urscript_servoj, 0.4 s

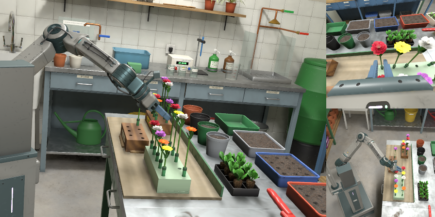R joints 72 51 -81 106 106 49 103, -302 -538 196, -38 -68 -63, -87 49 0, 16. Torso joints 509. Base. Camera -1358 470 637, 70 -66 -27, -65 -75 13
servoj([1.2638, 0.8891, -1.4224, 1.8483, 1.8452, 0.8591, 1.7906])
rq_move(219)
set_torso([0.509])
set_base([0.000, 0.000, 0.0000])

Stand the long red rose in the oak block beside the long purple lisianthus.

servoj([1.3287, 0.9552, -1.3637, 1.7780, 1.9005, 0.8505, 1.7975])
set_base([0.000, 0.000, -0.0003])
